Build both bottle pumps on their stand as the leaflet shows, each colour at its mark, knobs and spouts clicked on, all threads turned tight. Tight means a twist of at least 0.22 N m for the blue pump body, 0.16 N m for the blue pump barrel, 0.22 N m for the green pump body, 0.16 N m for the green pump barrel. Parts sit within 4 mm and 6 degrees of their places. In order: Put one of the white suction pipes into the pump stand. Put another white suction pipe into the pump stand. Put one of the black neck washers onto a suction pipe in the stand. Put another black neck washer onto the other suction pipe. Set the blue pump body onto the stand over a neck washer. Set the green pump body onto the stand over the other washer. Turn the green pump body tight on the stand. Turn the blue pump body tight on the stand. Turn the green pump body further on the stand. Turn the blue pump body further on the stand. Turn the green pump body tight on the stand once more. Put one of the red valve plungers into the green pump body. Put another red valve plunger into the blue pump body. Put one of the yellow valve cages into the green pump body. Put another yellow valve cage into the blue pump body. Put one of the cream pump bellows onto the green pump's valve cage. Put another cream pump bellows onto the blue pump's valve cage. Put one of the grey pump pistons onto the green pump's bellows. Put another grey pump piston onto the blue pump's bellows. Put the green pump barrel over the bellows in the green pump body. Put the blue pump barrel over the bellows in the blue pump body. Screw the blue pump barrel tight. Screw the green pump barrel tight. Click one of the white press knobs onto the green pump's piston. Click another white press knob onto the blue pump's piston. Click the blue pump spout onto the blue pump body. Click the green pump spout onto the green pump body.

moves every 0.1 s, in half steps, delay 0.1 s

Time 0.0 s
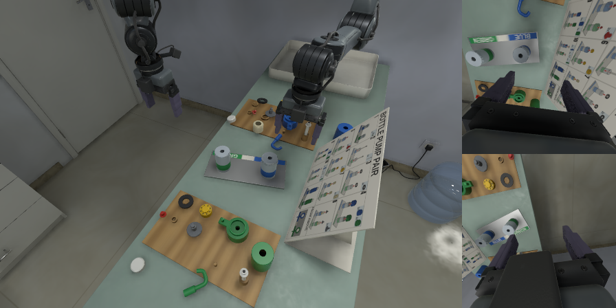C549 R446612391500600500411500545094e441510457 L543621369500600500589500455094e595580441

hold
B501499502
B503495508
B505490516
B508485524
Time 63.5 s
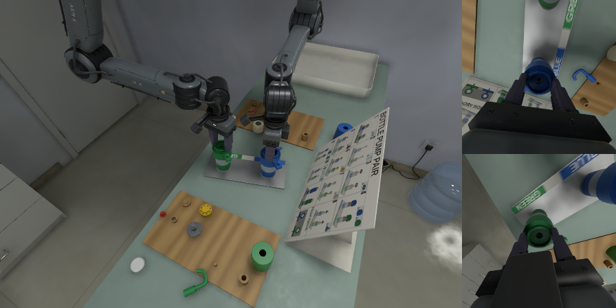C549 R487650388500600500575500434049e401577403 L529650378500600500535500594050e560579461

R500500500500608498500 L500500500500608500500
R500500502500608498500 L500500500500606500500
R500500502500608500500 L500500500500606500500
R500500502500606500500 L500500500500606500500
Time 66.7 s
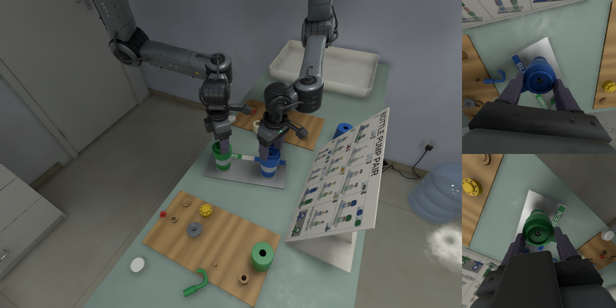C549 R488649388501600500466501594061e422578426 L529650379500600500426500433062e568581446

R488476498502500502500e445510347 L498492498
R471478491e455494404 L498484500
R462476483502500500472e448484462 L501476504500500500500e442500530
R449490470502496500500e453482536 L497476504e448496531
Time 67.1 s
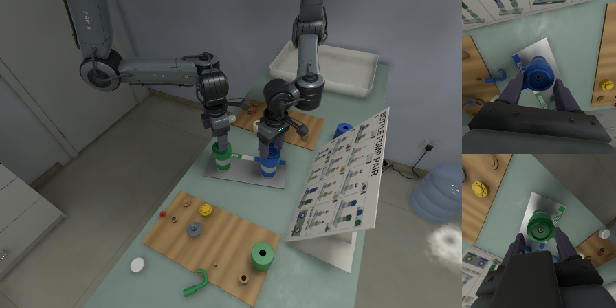C549 R485643386500600499465501594061e410580398 L529647378500600500426500433062e560582450

R444508459502492500500 L497480504e459496523
R444520459500490500500 L499480504e466496518
R439526454498488500500 L499482504e475496516
R431530447498484502500 L498486502e482496511
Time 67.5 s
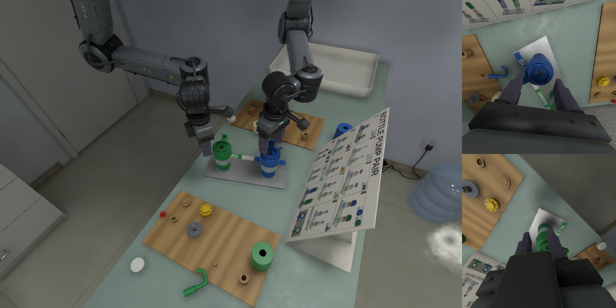C549 R473645377500600501460500591033e405577416 L528642379500600500426500433062e550581455

R429532442498482502500 L500488500e484496509
R426534429498476500500 L498490500e488498508
R415536419498470500500 L500494500e497498506
R415534411498468502500 L502500498e510500502
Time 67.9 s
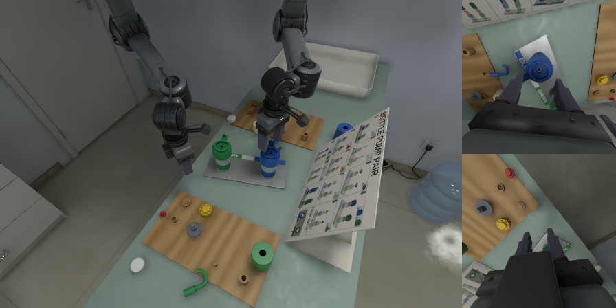C549 R459651365500600500448500585033e421572439 L528640380500600500426500433062e546581458

R420530404500468500500 L503510496
R435530409500472500500 L503516494
R453530422498476500500 L503518494
R471532450498482500500 L502516498
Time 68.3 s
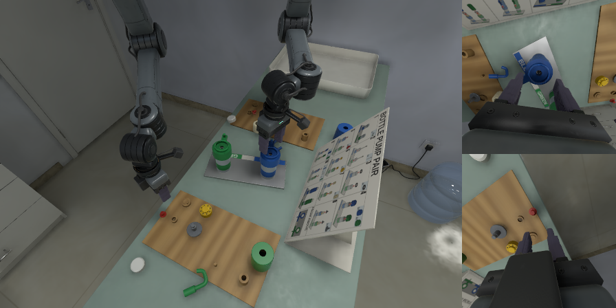C549 R440659343500600500428500569033e435577431 L529642379500600500426500433062e550581457

R488534479500490500500 L502510498
R497524495
L500502502
hold
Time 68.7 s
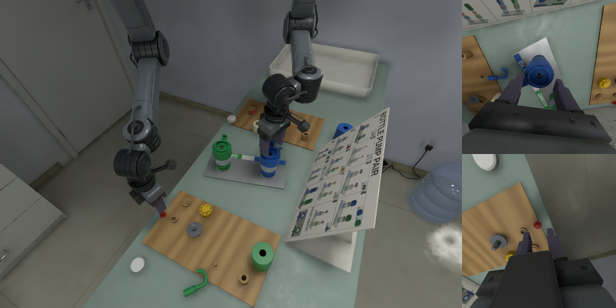C549 R437665338500600501423500564033e438580423 L529644379500600500426500433062e554581455

R502500500
hold
R500508500
R500520498
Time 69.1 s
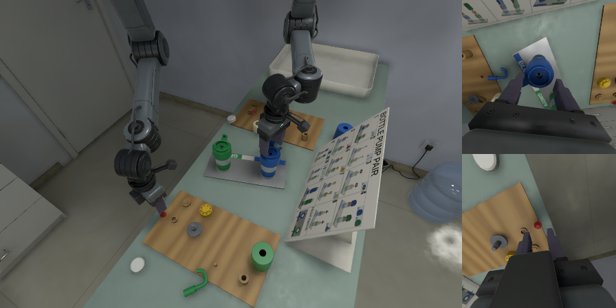C549 R437666338500600500423500564033e438580423 L529644379500600500426500433062e554581455

R503536496
R502548498498500502500
R502542500
R502526500
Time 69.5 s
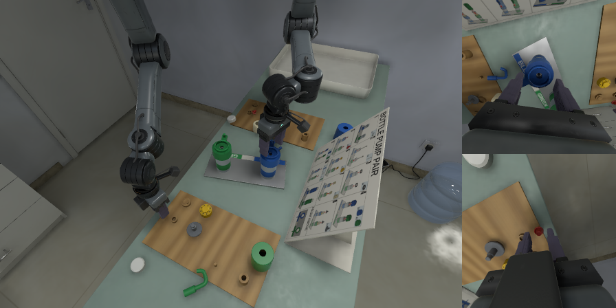C549 R438674338500600500423500564033e439581420 L529644379500600500426500433062e554581455

R500512500
R500504500
hold
R500500500500500500466
R500500500
hold
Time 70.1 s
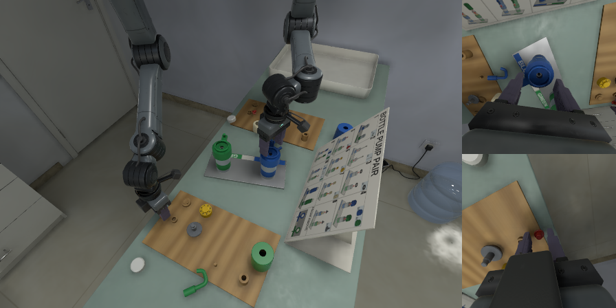C549 R438677338499600499423500564033e439581419 L529644379500600500426500433062e554581455

hold
hold
hold
hold
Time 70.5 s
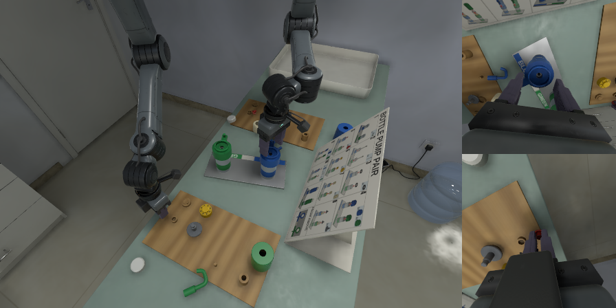C549 R438677338499600499423500564011e439581419 L529644379500600500426500433062e554581455

hold
R500490500
R500480500
R500480500
